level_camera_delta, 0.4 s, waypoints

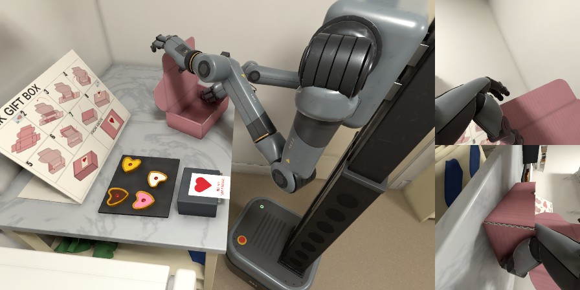R -3 619 909, -63 63 45, -57 1 -82, 7, tips 17 35 123, 24 58 124, 6 59 124, -14 60 122. L -129 374 769, -42 67 61, 64 70 -33, 82, tips 16 3 124, 28 -96 125, 6 -96 125, -17 -96 121. Base. Camera 646, 4 71 70, 100 -6 0

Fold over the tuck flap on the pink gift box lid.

R498513502503500504493t501507498i500498499m500497499r500497499 L494513508500500500501t500500500i500499500m500499500r500500500 B500500500
